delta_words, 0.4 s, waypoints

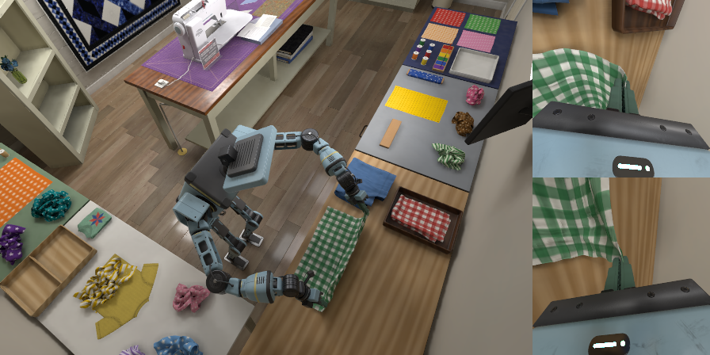R 144 1413 283, 68 70 -21, 67 -71 -21, 2. L 406 1416 735, 52 70 -49, 51 -71 -49, 2. Base. Camera 1576, -6 82 56, 100 8 0

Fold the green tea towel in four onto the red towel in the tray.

R left 38 down 6 away 21 tipaway 0 open 2 L left 38 down 6 away 21 tipaway 0 close 2
